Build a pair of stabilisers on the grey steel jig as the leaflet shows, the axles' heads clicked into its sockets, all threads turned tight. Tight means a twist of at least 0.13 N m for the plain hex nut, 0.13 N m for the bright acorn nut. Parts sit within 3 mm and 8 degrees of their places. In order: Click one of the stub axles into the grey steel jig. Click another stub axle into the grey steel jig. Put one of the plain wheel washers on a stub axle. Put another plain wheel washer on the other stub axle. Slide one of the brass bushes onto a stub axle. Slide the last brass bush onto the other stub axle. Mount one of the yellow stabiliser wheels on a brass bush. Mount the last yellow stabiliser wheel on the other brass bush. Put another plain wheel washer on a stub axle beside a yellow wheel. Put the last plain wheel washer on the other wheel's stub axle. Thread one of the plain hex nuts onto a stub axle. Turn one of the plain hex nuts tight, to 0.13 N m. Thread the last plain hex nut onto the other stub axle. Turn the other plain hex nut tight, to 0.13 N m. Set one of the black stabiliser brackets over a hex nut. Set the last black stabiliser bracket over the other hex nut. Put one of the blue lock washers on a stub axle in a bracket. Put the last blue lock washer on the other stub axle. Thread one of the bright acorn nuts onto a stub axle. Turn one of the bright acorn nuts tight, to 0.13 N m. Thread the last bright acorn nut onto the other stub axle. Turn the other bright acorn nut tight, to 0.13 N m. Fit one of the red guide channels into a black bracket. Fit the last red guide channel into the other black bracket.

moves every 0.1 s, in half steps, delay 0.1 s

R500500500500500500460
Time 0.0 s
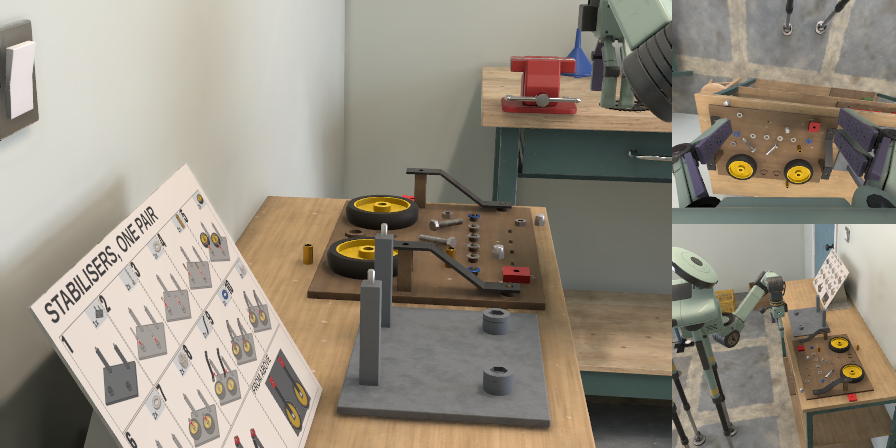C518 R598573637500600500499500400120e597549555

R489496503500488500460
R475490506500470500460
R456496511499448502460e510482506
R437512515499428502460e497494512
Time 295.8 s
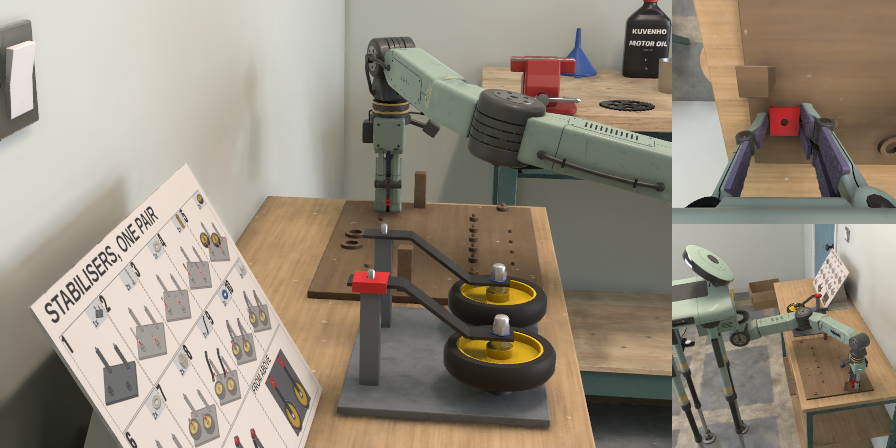C518 R522629698500600500489500401037e558580616

hold
hold
hold
hold
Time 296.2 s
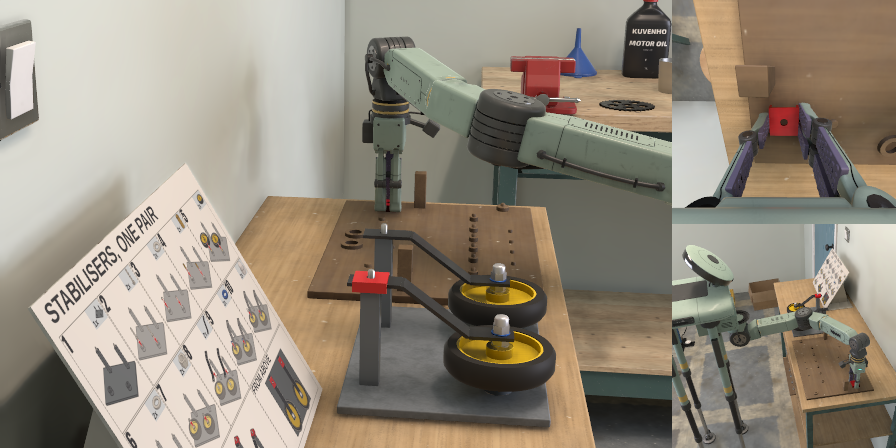C518 R522629698500600500489500401035e559580616

hold
R500492500
R499480497
R500454481
R496432460
R493422430
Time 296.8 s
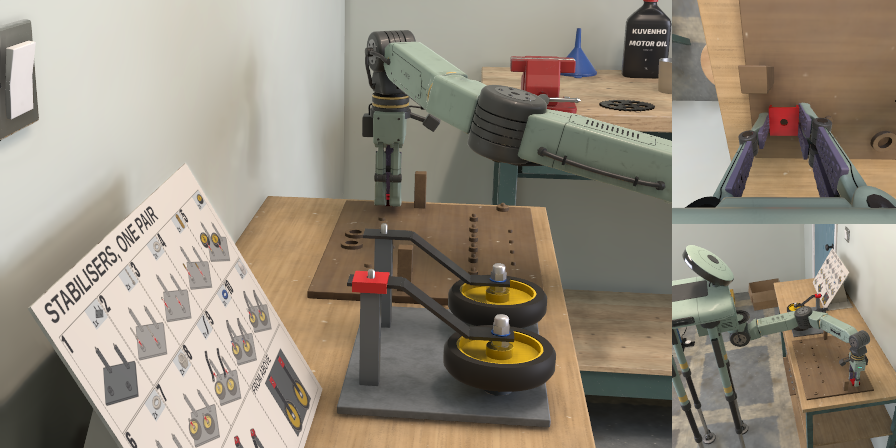C518 R522624696500600500489500401035e559577615

R492426406
R491436389
R491442384
R492450383
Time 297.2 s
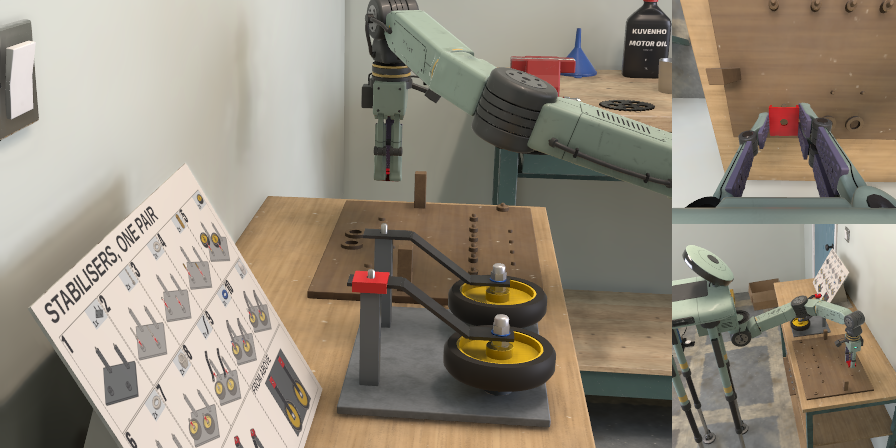C518 R520609678499600501489500401035e559570598

R490456382
R490458379
R491462377
R491466377
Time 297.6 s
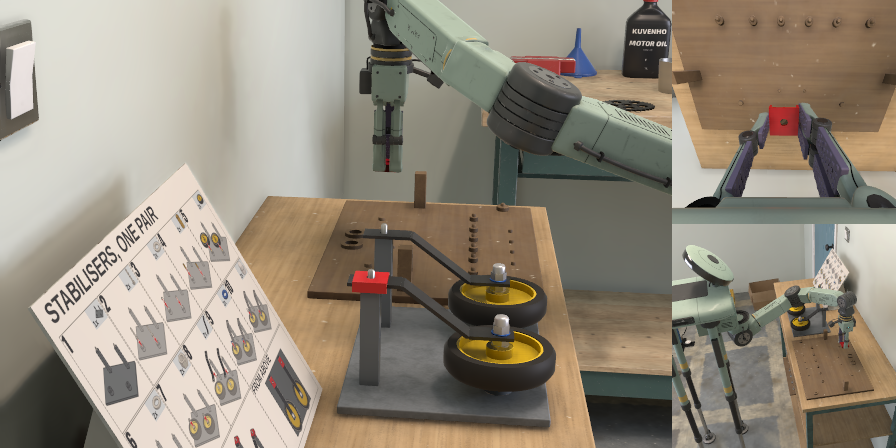C518 R519599653499600501489500401035e562565577

R487466375
R488468378498502499500
R489470376
R490472374
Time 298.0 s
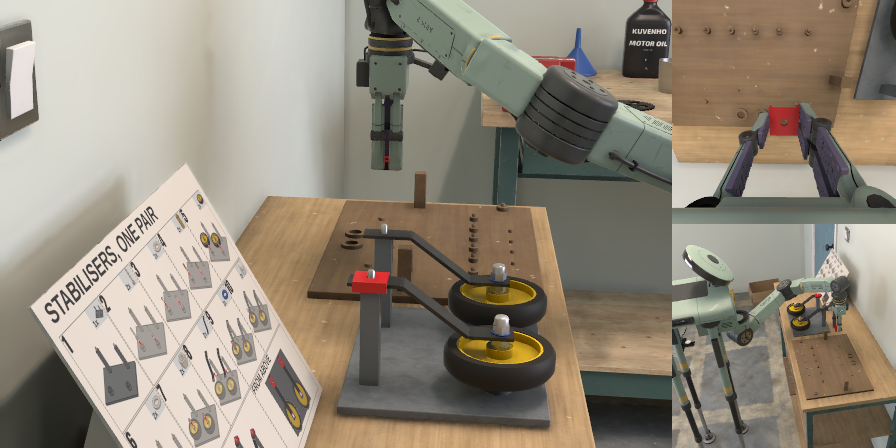C518 R518592627500600500489500401035e569564559

R490476374
R490478374
R488480373
R489484376e551478451
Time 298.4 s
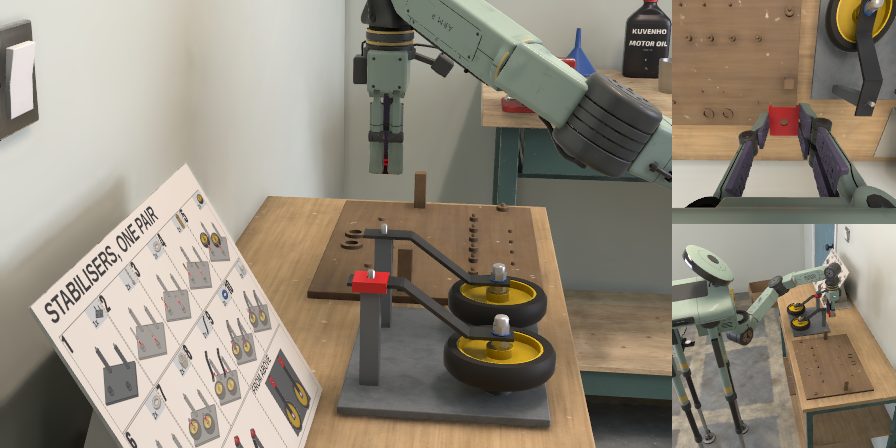C518 R516586599500600500488500401035e577564545

R491488377e553474455
R492498390e543490461
R493510416
R494514452
